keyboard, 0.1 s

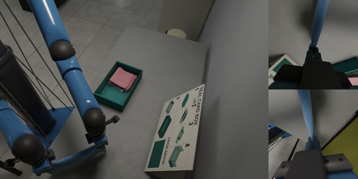R -296 794 185, 1 100 -3, 46 -3 -89, 6. L -102 795 286, 0 100 -2, -46 2 89, 7. Base. Camera 934, 5 80 60, 100 -6 0

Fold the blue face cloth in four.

R> d1 f2 w7 k1 e3 x2 L> d5 f1 s5 k1 e3 x2
